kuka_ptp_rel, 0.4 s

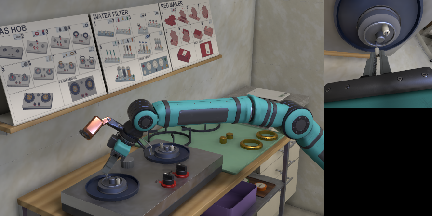R joints -48 40 47 -11 61 19, 817 774 147, 47 27 -84, -51 86 -1, 10. Camera -75 1906 831, 49 -81 -31, -86 -51 0

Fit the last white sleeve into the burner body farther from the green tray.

PTP_REL {A1 0.02, A2 -0.19, A3 1.25, A4 -0.10, A5 -1.04, A6 0.21}
GRIP(0.0)
